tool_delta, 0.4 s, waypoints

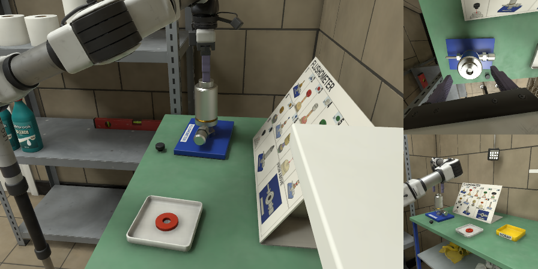R 9 258 855, 1 100 0, 1 0 -100, 88. Base. Camera 477, -1 47 88, 100 1 0

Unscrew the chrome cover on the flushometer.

R500501558500500500500 B500500500
